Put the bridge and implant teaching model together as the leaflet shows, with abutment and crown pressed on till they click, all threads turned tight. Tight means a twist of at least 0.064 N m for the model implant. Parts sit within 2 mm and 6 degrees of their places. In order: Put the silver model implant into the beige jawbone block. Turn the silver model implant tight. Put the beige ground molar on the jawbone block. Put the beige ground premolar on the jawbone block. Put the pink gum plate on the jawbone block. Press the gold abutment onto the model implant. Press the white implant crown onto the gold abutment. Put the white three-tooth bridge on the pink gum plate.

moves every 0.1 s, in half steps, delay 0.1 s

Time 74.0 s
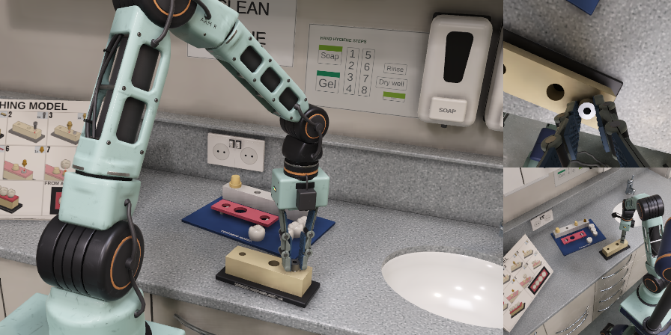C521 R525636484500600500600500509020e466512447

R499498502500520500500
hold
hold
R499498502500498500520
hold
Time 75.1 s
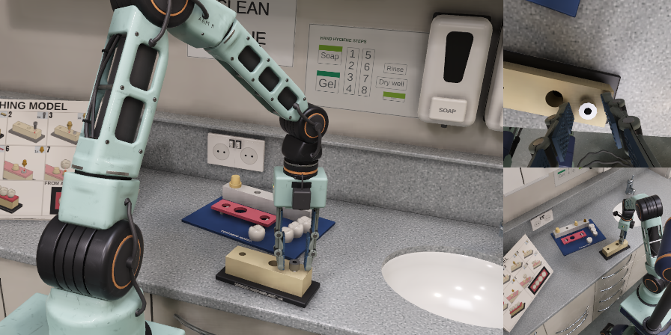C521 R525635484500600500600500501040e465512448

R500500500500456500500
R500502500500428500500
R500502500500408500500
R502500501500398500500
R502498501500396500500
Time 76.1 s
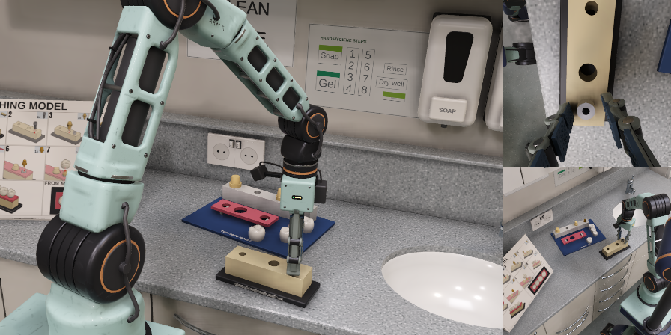C521 R525636484500600500496500600040e471511441

R500500500500398500500
R500500500500396500500
R498500499500398500500
R500500500498398499500
R500500500498396499500
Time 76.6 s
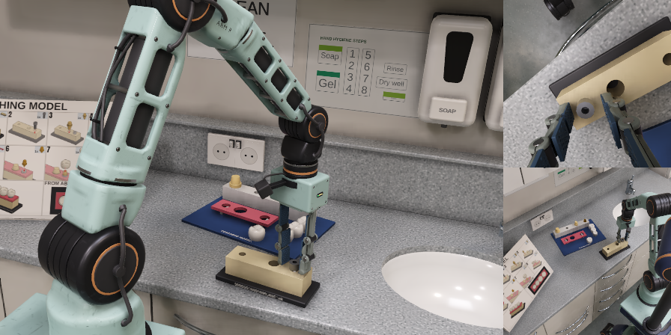C521 R525636484500600500415500553040e474510438

R500500500499398502500
R498500499499396502500
R500500500498396499500
R500500500500398500500
R501500498500398500500
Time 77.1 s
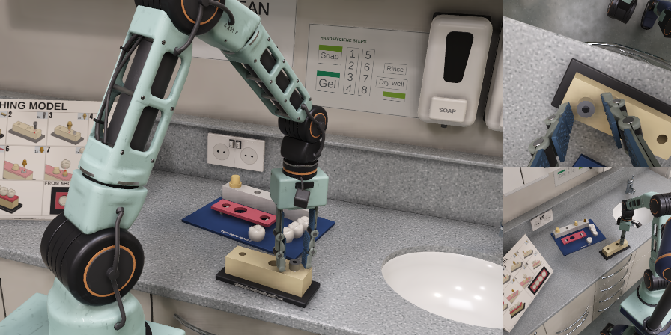C521 R525635484500600500409500459040e477510435

R501500498500396500500
R498500499498398499500
R498500499497400501500
R500500500499418502500
R502500501500442500500
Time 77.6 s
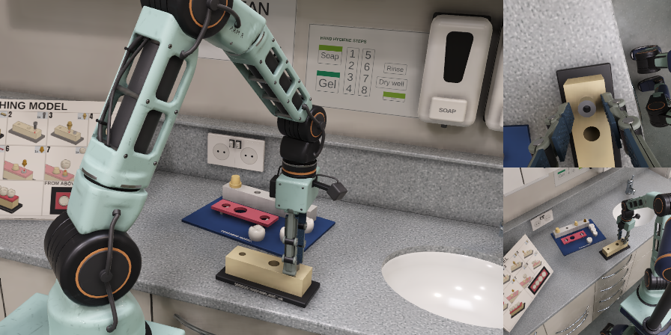C521 R524635484500600500473500404040e479511432

R500500500500470500500
R500500500500490500500
hold
R500500500
R500500500500502500460
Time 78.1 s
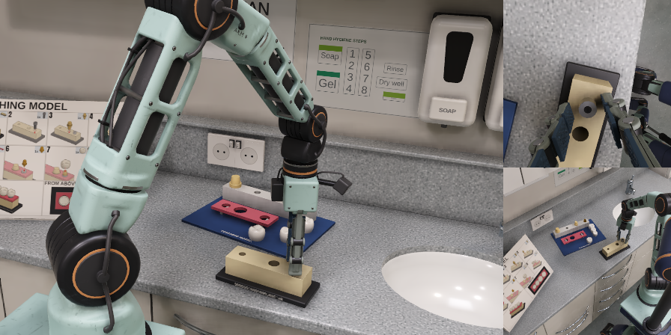C521 R525635484500600500501500400040e480511431

hold
R500500500500500500500
hold
hold
hold
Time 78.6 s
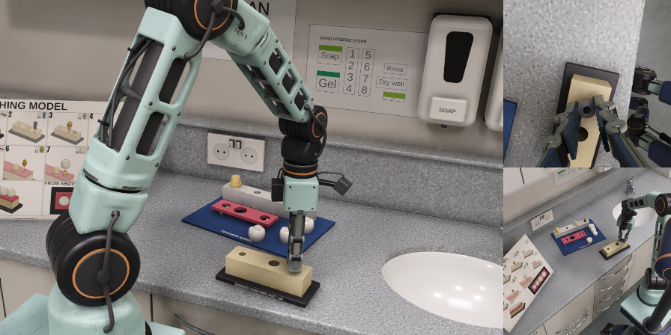C521 R525635484500600500500500400020e480511431

R499500502500504500500
R499500502500522500500
R499500502502544501500
R499500502503572499500
R499500502501594498500
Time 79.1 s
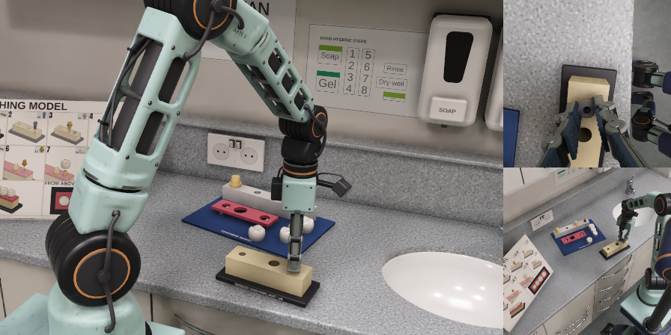C521 R525636484500600500476500403020e479511432

R499500502500602500500
R499500502502604501500
R499500502503604499500
R499500502503604499500
R499500502500604500500
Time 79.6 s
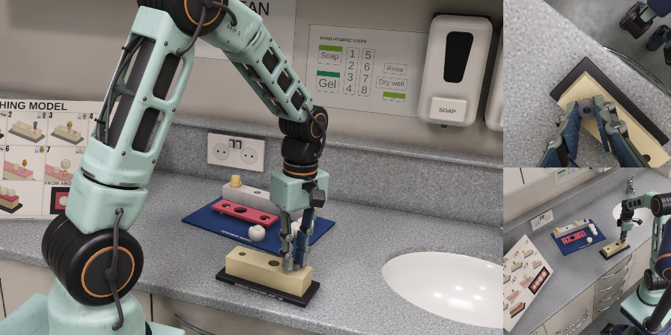C521 R525636484500600500407500464020e476510436

R500500500500604500500
R500500500503602499500
R498500499503602499500
R498500499500602500500
R498500499500604500500
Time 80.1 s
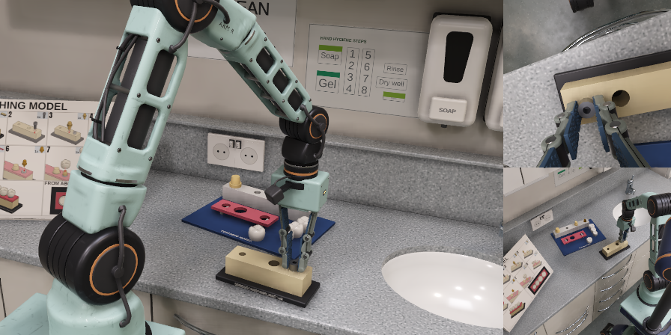C521 R525636484500600500418500558020e473511439

R498500499500606500500
R498500499500604500500
R498500499500602500500
R498500499503602499500
R498500499501602498500
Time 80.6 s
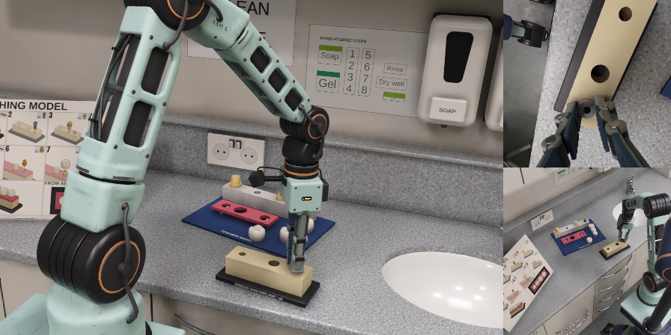C521 R525636484500600500503500600020e470511442

R497500501500606500500
R497500501502604501500
R497500501503602499500
R497500501501594498500
R497500501500580500500
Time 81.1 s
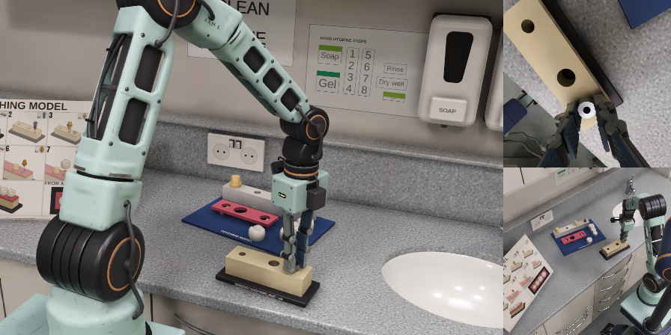C521 R525636484500600500585500553020e467512446

R497500501502564501500
R497500501501552498500
R497500501501538498500
R499500502500526500500
R500500500500518500500
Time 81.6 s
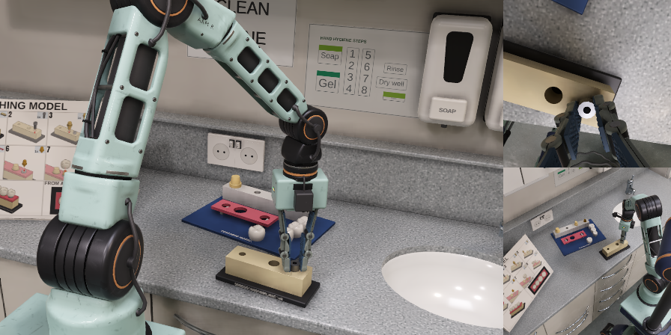C521 R525636484500600500600500506020e465512449

R500500500500512500500
R500500500500506500500
hold
hold
R500500500500504500500
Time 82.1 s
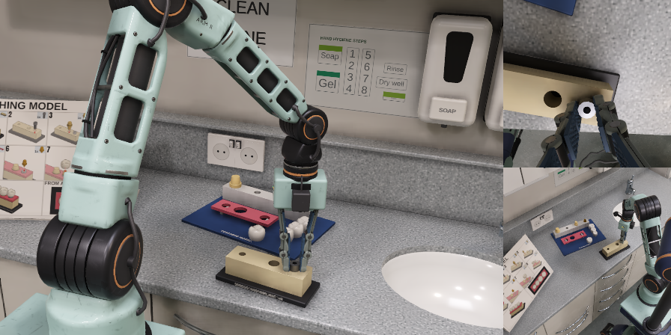C521 R525636484500600500600500498020e465512449

R500500500502508501500
R500500500500510500500
R500500500500510500500
R500500500500498500500
hold
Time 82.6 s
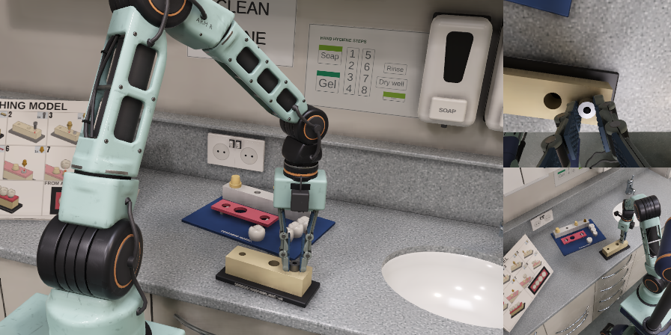C521 R525636484500600500600500494020e464512449

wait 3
R500500500500502500500
R500500500500504500500
R500500500500506500500
R500500500500508500500
hold
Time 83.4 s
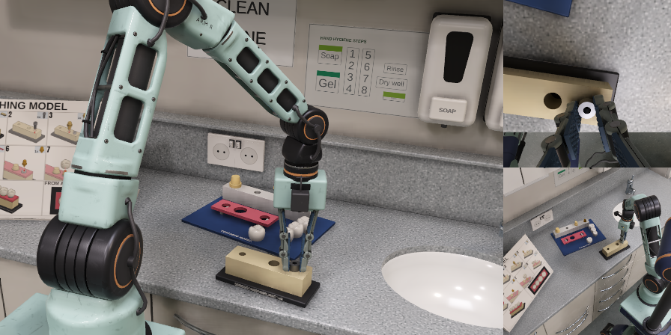C521 R525636484500600500600500493020e464512449

hold
R500500500500502500533
hold
hold
hold
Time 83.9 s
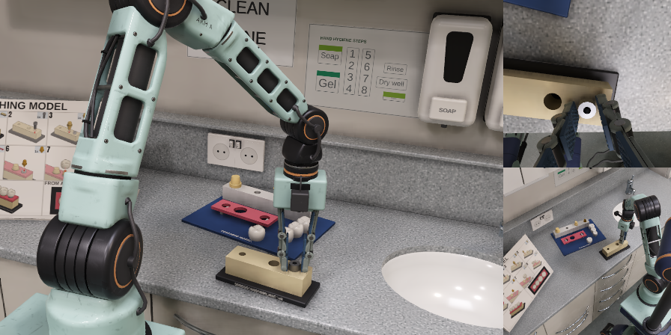C521 R525636484500600500600500492033e464512449

hold
hold
R500498500
R500488500
R500478500
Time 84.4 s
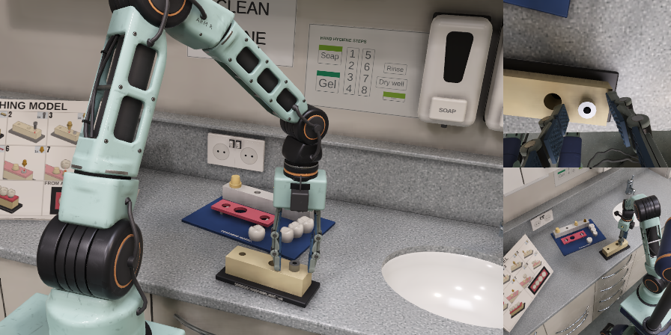C521 R525635484500600500600500491053e464512449

R497474510500492500500
R493474526500480500500
R486480551497460501500
R480484575496438500500
R472490594494424499500
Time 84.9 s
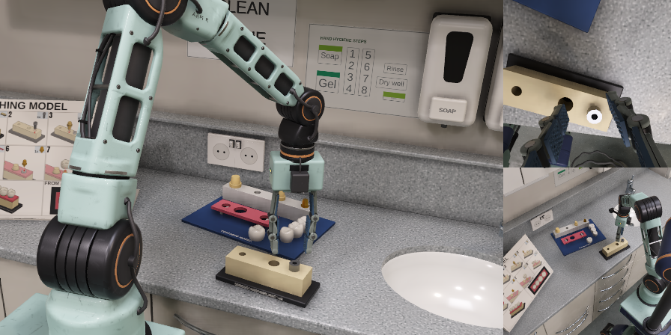C521 R522629494500600498598500521053e463512450

R469492604495416497500
R468494610495410497500
R468496614496408495500
R467498616497408496500
R466496618498404495500
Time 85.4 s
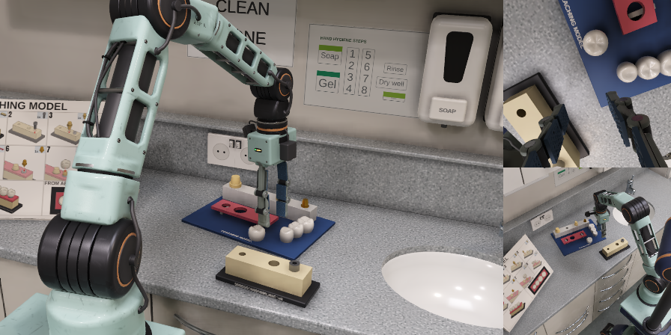C521 R513627525506600496548501588053e463520463

R468496614500406496500
R467496616500406496500
R468498619503406495500
R467498616503406495500
R468496614505406496500
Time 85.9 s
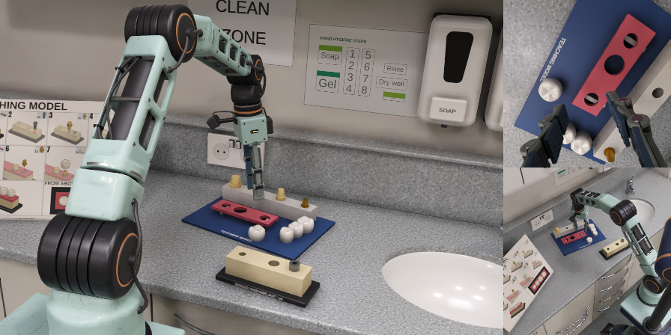C521 R504626557511599504460501592053e465531475

R467498612505410496500
R469500608506414497500
R472502598506420497500
R478506579505436498500
R483512561505452498500
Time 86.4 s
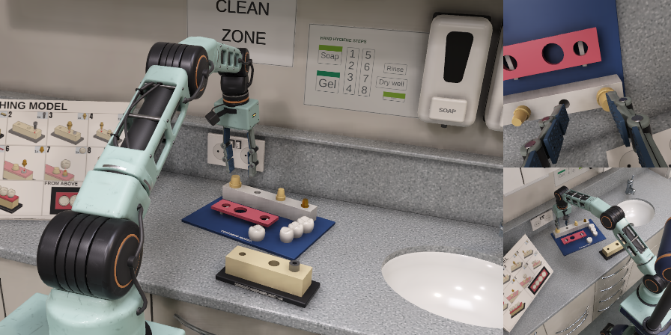C521 R496626584506599515408500538053e470550488

R491516534503472499500
R497516514
R500508504502498501500
R500504500
hold
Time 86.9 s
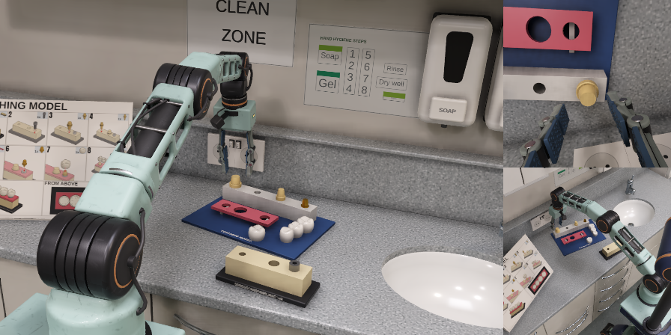C521 R495629588504598517403500526053e471556491

hold
R498506499501500498492
R496514498
R495524497500498500500
R497532496
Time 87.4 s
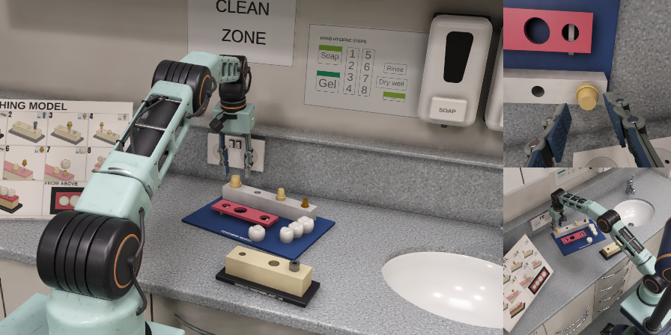C521 R494632588505598518403500526045e470554490

R497530496
R498520499
R500510500
R500504500
hold
